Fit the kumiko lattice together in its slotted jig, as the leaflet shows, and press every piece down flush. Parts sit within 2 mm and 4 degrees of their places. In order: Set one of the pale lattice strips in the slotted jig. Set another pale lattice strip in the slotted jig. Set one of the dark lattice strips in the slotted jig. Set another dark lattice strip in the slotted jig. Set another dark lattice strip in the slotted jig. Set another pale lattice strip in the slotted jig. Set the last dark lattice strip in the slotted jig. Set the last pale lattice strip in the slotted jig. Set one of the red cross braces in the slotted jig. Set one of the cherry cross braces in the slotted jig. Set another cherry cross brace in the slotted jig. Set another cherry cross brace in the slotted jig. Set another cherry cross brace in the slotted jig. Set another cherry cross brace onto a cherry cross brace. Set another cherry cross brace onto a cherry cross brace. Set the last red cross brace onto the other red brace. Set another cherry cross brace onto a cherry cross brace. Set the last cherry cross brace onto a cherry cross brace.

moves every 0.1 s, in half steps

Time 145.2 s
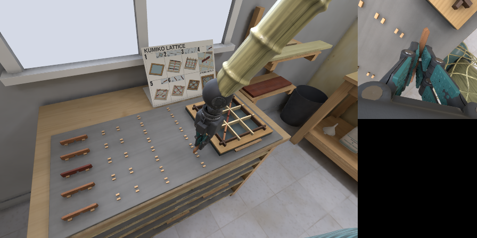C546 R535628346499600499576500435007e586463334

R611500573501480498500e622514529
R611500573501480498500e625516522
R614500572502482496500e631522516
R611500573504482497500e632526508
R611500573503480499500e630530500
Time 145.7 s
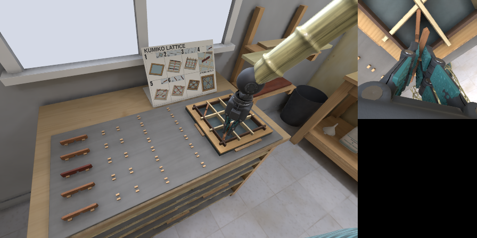C546 R565628366499600499586501450007e623469341

R614500572501480498500e626534494
R612498571502482496500e621538486
R608502570502482496500e609540483
R603506567502482496500e593540484
R582514554502486496500e563534494
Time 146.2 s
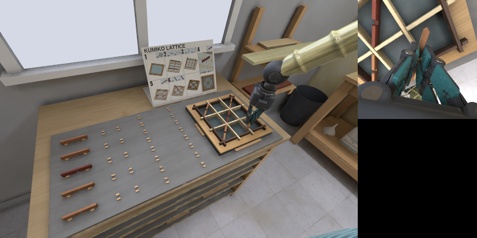C546 R593629384499600499594501465007e657481338

R558522540502490496500
R530520524
R509514509
hold
R500500500
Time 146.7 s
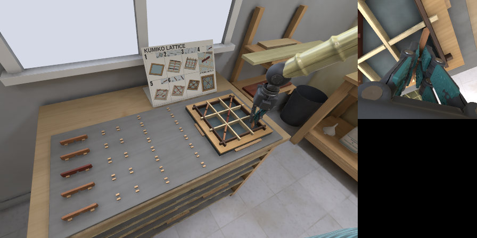C546 R599633388500600500595500468007e661485339

hold
hold
hold
R499502497
R499506497
R498510499
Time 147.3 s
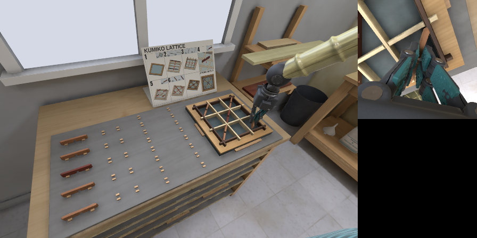C546 R599634388500600500595500468007e660485340

R497510501
R498510499
R500508500
R501508498e504508506
R498510499
